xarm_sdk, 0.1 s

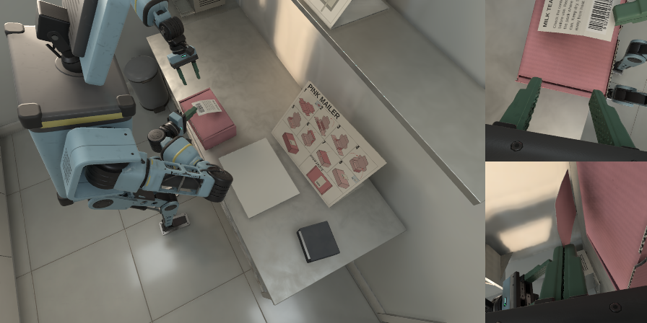R 354 32 139, 87 48 -15, -17 -1 -99, 0. L 399 159 181, 5 -43 -90, -100 -9 -1, 54. Base. Camera 235 -677 1071, 19 39 -90, 90 -44 0
right.set_servo_cartesian([353.9, 32.2, 138.7, -98.8, 3.8, -61.8])
right.set_gripper_position(1)
left.set_servo_cartesian([399.2, 158.7, 180.6, -179.6, -25.5, -84.8])
left.set_gripper_position(421)
base.move(0.0, 0.0, 0.0)

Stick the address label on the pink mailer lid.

right.set_servo_cartesian([355.3, 32.6, 120.8, -99.1, 4.2, -61.3])
right.set_gripper_position(2)
left.set_servo_cartesian([417.8, 126.2, 167.6, -179.6, -25.5, -85.3])
left.set_gripper_position(112)
base.move(-0.1, 0.0, 0.0)
